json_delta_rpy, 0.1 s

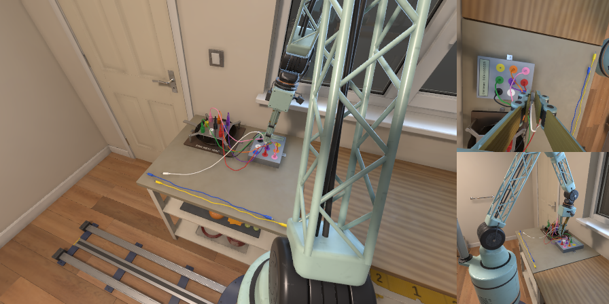R 522 -360 983, 0 18 -98, -59 79 14, 10. Base. Camera 49 166 1560, 60 -38 -71, -54 -84 0

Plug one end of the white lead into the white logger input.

{"arm": {"position": {"x": 10.8, "y": -6.4, "z": -1.7}, "rotation": {"roll": 1.8, "pitch": -4.3, "yaw": -0.3}, "grip": 0.00}}
